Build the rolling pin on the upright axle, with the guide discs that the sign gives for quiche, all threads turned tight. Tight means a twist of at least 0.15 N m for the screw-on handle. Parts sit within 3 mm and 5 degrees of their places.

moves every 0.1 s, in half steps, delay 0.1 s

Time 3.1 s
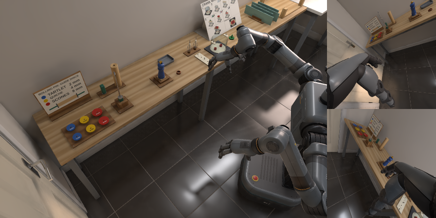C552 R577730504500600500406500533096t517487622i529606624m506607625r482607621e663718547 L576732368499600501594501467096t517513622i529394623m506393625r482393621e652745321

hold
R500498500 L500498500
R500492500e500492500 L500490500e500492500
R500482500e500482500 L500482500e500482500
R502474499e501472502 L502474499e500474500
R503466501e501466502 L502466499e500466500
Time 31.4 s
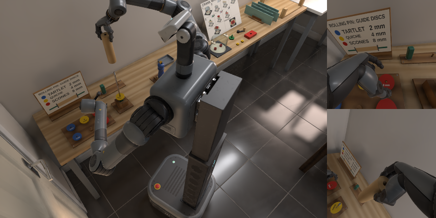C552 R420677508500600501412500547039t517517624i526574624m506572624r487542557e519656536 L386771466524590535589494455043t517494624i527414625m506456575r487459567e432723354

R523488411 L446518466501464502500e513512499
R519504427 L449518467498466501500
R513506449 L451514470498468501500
R507506475 L461512476501474502500
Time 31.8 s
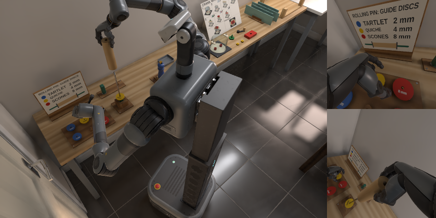C552 R424675491500600501412499547039t517517624i526574624m506572624r487542557e513653534 L374775458514591540598494481043t517494624i527414625m506456575r487459567e435726354

L472508483501482502500
R501498502 L486504492498490501500
hold
hold
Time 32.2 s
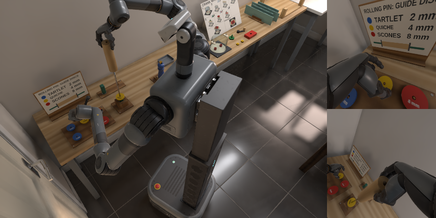C552 R425675489500600501412500547039t517517624i526574624m506572624r487542557e512653533 L368777455509591541600494492043t517494624i527414625m506456575r487459567e437728356

hold
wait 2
L503500501
hold
hold
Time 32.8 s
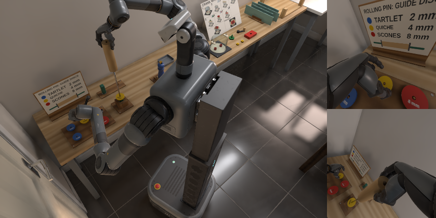C552 R425675489500600501412500547039t517517624i526574624m506572624r487542557e512653533 L369777455508591541600494492043t517494624i527414625m506456575r487459567e437728356

hold
R502508499
R502518499498500501500
R500520500 L501498502
R500516500
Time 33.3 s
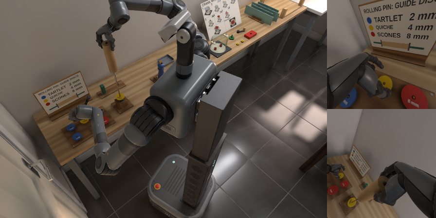C552 R425677489500600501412500547039t517517624i526574624m506572624r487542557e513654534 L369777455509591541600494492043t517494624i527414625m506456575r487459567e437728356

R502514499
R502516499 L501502497
R500524500 L502512495
R500534500 L501524493502500499500
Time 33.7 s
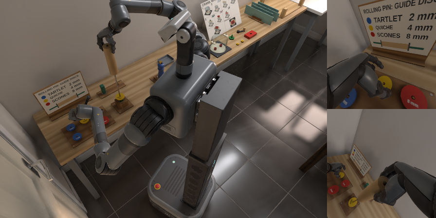C552 R425681489500600500412500547039t517517624i526574624m506572624r487542557e513655534 L369777455509591541600494492043t517494624i527414625m506456575r487459567e437728356

R500556500 L502532495
R500576500 L502534495
R500588500 L501532497
R500590500 L500524500i500502500
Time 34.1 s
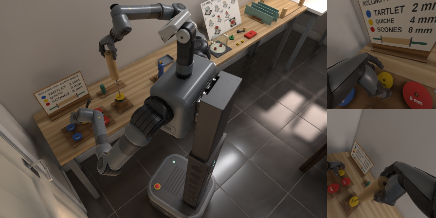C552 R425693489500600500412500547039t517517624i526574624m506572624r487542557e515660535 L369783454509590542599494492043t517494624i527414625m506456575r487459567e439729356

R502590499 Lt500497500i500505500
R502590499 L502502499
R500588500 Li500505500
R500580500 Lt500498500i500505500
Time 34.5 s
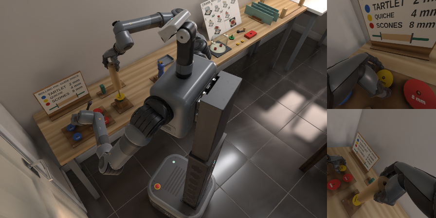C552 R425714489500600500412500547039t517517624i526574624m506572624r487542557e516668536 L369786454509590542599494492039t517492624i527418625m506456575r487459567e439730357

R500562500 Lt500498500i500505500
R500544500 Lt500498500i500505500
R500530500 Lt499500500i500502500
R502520499t504529493i499484497m500486496r500501499 Lt500496500i500505499m500500498r500500498
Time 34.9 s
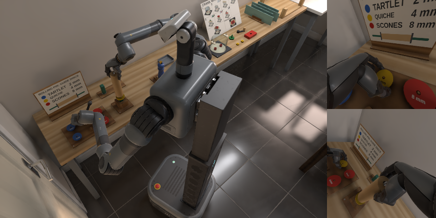C552 R425729489500600500412500547039t517517624i526574624m506572624r487542557e516674536 L369786454509590542599494492035t517491624i526422625m506456575r487459567e439730357

R502508499t501510499i500495499m500495499r500501500 Lt501494500i500505499m500500497r500500497
Rt500499500i500501500m500501500r500499500 Lt501492499i500506499m500500497r500500497
R500500500t500499500i500501500r500499501 L500494500m500500497r500500497
Rt500499500i500502500m500502500 L500486500i500507500m500500497r500500497
